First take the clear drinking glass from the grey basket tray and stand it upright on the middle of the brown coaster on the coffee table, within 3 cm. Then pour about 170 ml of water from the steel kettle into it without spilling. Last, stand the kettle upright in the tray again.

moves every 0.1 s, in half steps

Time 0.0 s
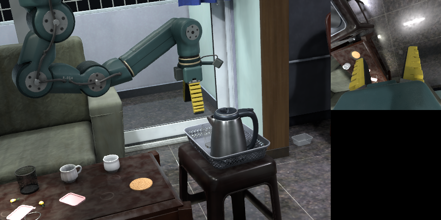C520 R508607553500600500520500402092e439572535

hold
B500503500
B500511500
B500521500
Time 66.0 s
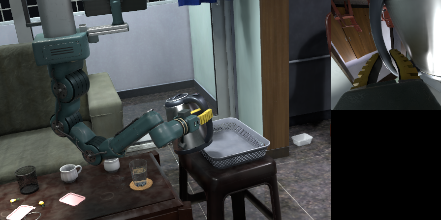C520 R523637615568500573427511568020e419661605

R584512554512504514500
R582512553512502514500
R582510553515502512500
R582512553514502514500
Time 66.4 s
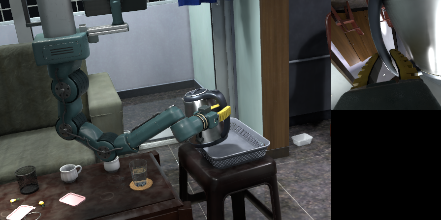C520 R541640627569500572428501569021e430658606

R582512553512502514500
R582512553512504514500
R578516549514504514500
R559534538513502512500
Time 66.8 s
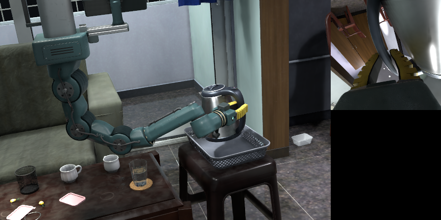C520 R559644639570500571429491570021e443653609

R539550525511500512500
R517560510511500512500
R506560501511500510500
R502560498509500509500
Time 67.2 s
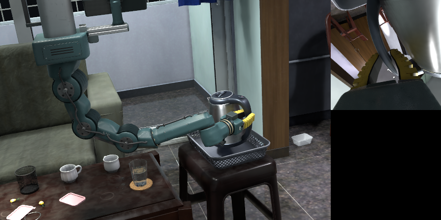C520 R564657642570500571430484569022e448654610

R502556500509500509500
R502542500
R502532500507500507500
R502512500
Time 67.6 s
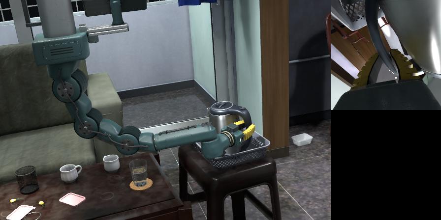C520 R564668642570500571430481569022e448655609

hold
hold
R502496500507500505500
hold
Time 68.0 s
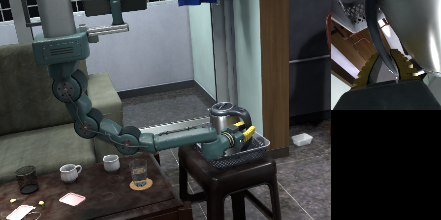C520 R564668642570500571430479569022e448655609

hold
R504496501505500505500
hold
R504500503
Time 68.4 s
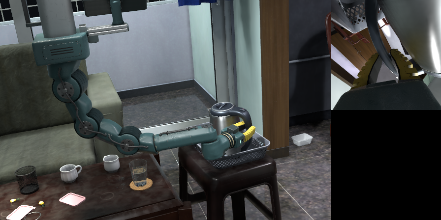C520 R564668642570500571431479569022e448655609

R502506502
R502510500
R504512501504500503500
R506510501500500500500
